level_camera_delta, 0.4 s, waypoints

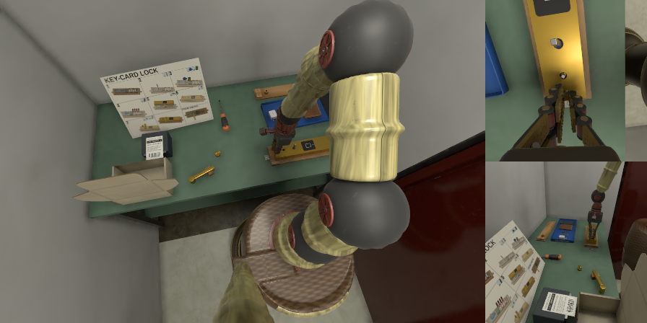R 159 865 422, 0 100 0, 9 0 -100, 7. Base. Camera 939, 0 92 39, 100 0 0

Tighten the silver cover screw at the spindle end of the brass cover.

R501500503500578500493 B500500501
